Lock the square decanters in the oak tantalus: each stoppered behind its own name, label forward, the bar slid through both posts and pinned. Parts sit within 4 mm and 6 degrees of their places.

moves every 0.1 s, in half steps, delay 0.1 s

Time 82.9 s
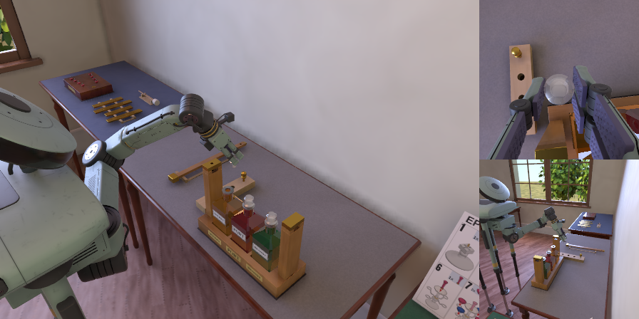C535 R494664491545584531556500417028e390662485

R491494420
R479504423e491488496
R473514432e471474487
R477522453e463474484
R484524471e474492491
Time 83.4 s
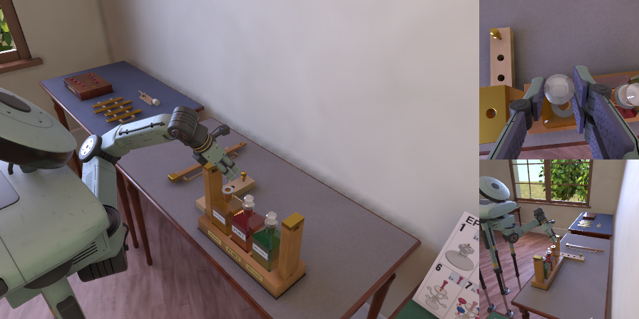C535 R490664471545583531556501417028e389655484

R492514488
R498504499
hold
hold
hold
R500504500
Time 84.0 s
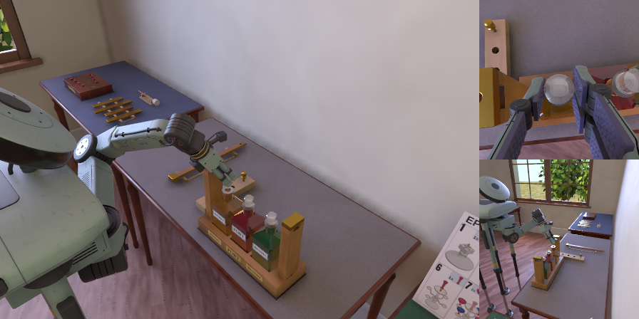C535 R488667468545584531556500417028e386654482

R501506503
R501506503
R499508502
R500510500
R500510500
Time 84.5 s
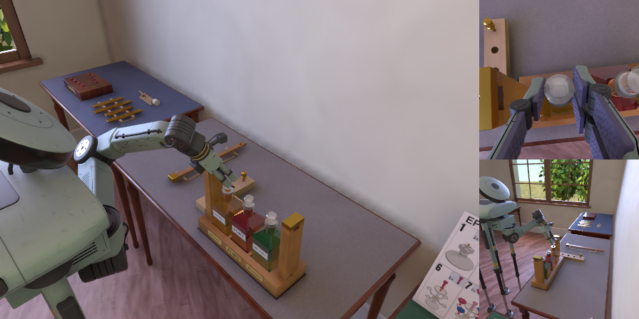C535 R488669469545584531556500417028e385655483

R500510500499500502500
R500508500
R500508500
R500510500
R500510500
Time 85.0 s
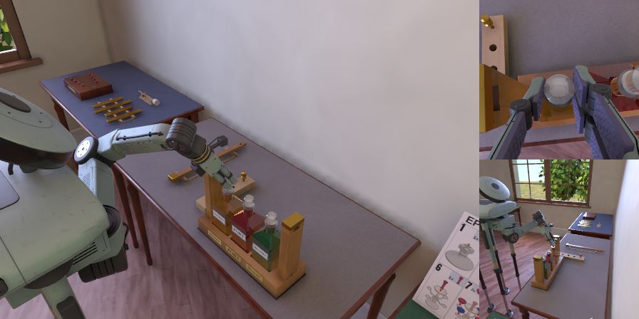C535 R488671469545584530556500417028e385657483

R500510500
R500510500
R500510500
R500510500
R500508500
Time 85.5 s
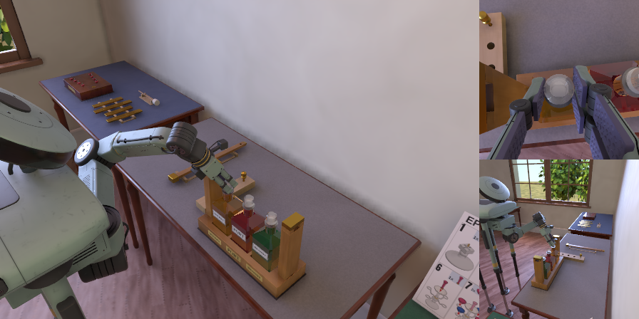C535 R488674469545584530556500417028e385659483

R500504500
hold
hold
R500500500500500500500
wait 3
R500500500500500500518
hold
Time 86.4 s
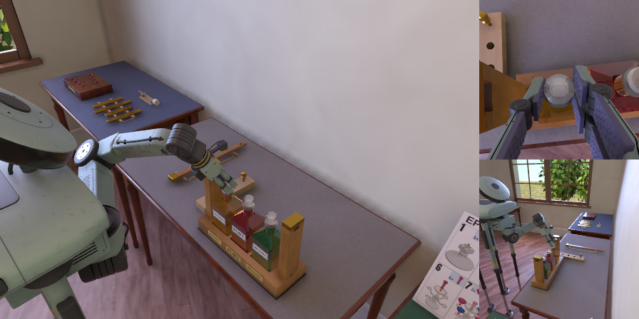C535 R488675469545584530556500417028e385659483

hold
hold
hold
hold
R498496499
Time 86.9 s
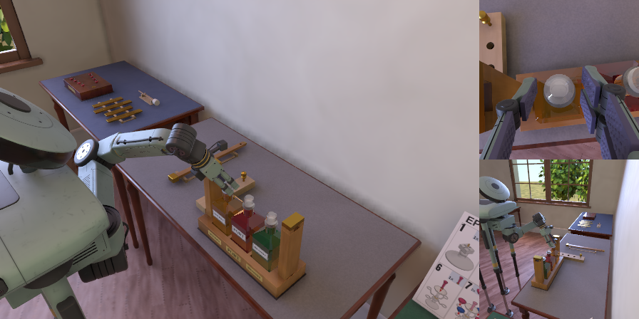C535 R488675469545584530556500417047e384659483

R493476495
R488454493499496502500
R494444499497486503500
R504444511496474505500e528432490
R511450524492462508500e534422486
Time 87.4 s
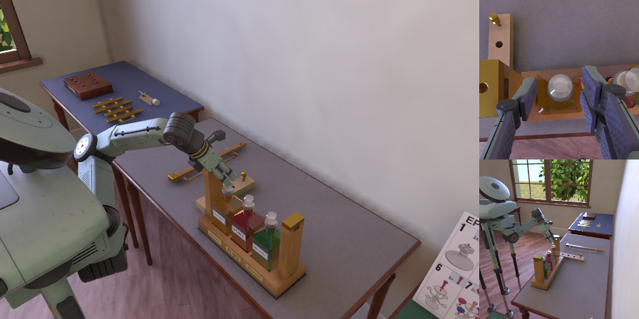C535 R487665468542585532562499422047e386653482

R514458534492452509500e542422483
R512468542490450509500e539436484
R508478552491448507500e535448485
R501488559489448506500e529464489
R493498567489448504500e523478492
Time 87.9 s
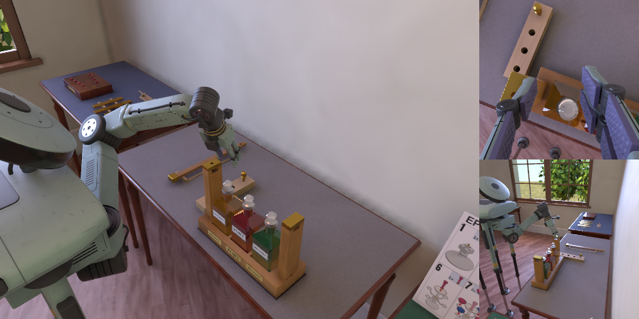C535 R489655480518591538590500457047e396635478

R488510573488448502500e515488496
R482518577488446502500
R478524580488446502500
R476528581487446499500
R475532577488448497500e506512507
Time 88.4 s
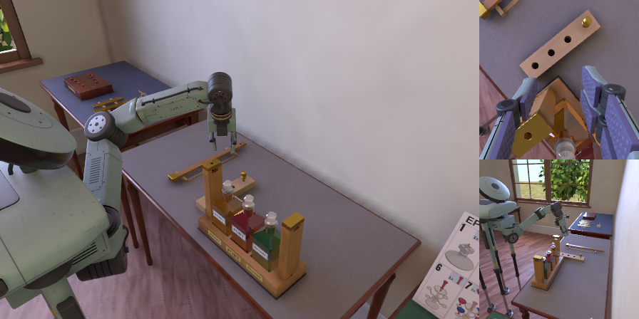C535 R485659501498596530600499507047e401632478

R474534574488448497500e506512507
R477536568489448495500e507516509
R478538565489446495500e509520510
R478538560490446493500e506524511
R480536557491448492500e504526511
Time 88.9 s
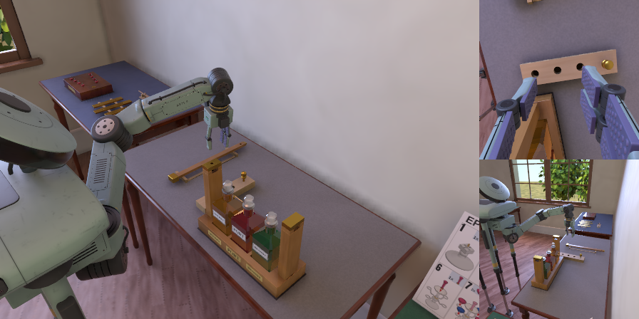C535 R478669520491599514583500556047e404637480

R481538555491448490500e500524509
R479540554491446490500
R477542553494446489500
R475544552495446487500
R473546552495446487500
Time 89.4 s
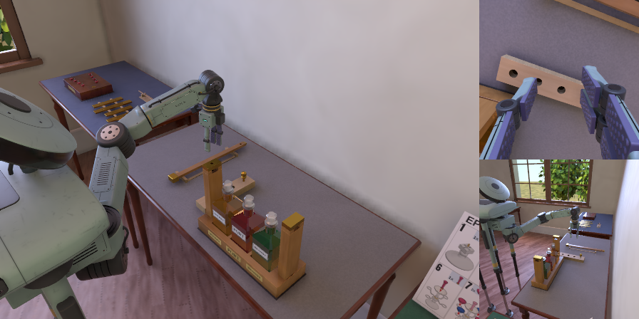C535 R472680535497600502545500589047e404644483

R474546550497448488500e481524505
R472546549499448487500
R469548547500448485500
R467548545502448486500
R468548543504446486500
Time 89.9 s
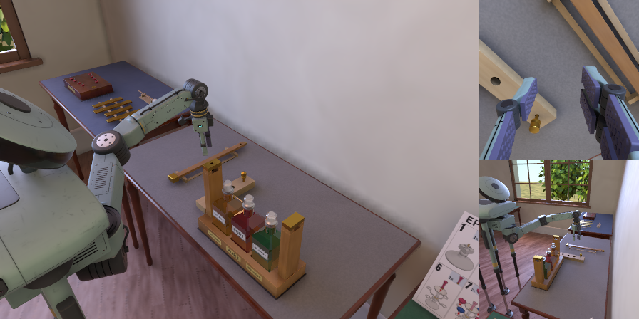C535 R464693548509600501495500600047e398653485

R467548540504446486500e458528497
R465552540504446486500e457526494
R465556540506448487500e459530495
R469558537507452490500e463536495
R478560530506460492500e470532494
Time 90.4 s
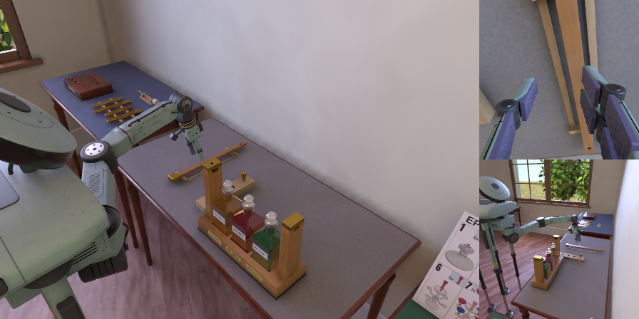C535 R455707560518598512447500585047e387661484

R489552519505474493500
R496530509
hold
R500500500500500500500
hold
R500502500500500500497
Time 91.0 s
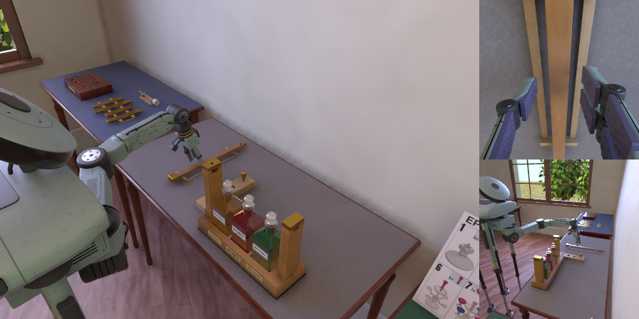C535 R453716563520596517434500575047e383667484

R501514503
R505528504500500500492
R507532505
R503526503
R501514503
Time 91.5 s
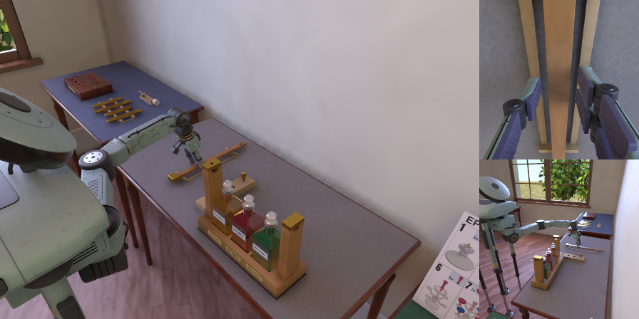C535 R454721564520597517434500575037e384670484

R500504500
hold
R500500500499498502474
hold
R500500500500500500500
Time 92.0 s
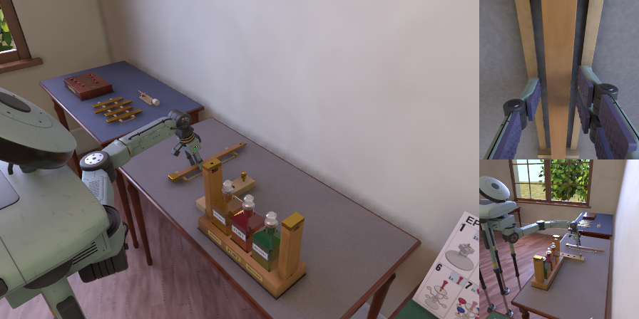C535 R454723564519597517433500575037e384671484

hold
R500500500
hold
hold
hold
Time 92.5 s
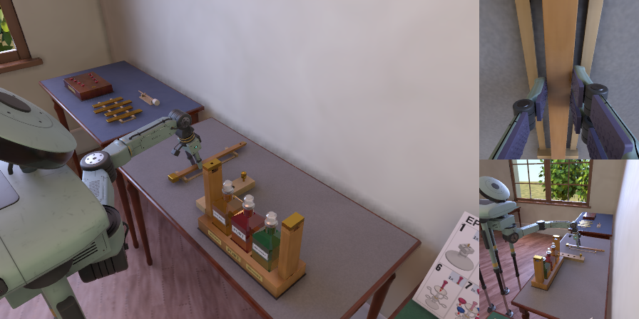C535 R454723564519597517434500575024e384671484

R500496500
R500484500
R503468499
R510458491500494500500e503472499
R521454481500488500500e503470499
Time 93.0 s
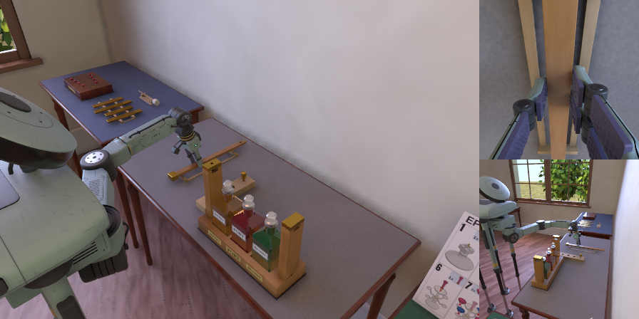C535 R454720564519597517433500575023e385670484

R535454469501482498500e503470499
R545456461501476498500e505468498
R554454451500472500500e513466499
R560452447500468500500e523464501
R560452447500468500500e528462501
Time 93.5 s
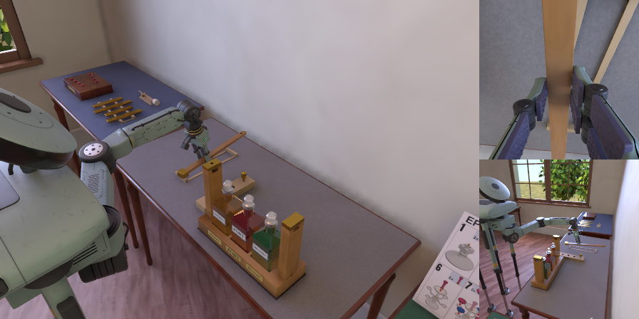C535 R464708555515597521420500560023e387661484

R561452446500468500500e536464503
R563452445499466497500e539460500
R563454445499466497500
R561454446500468500500
R557456449500470500500
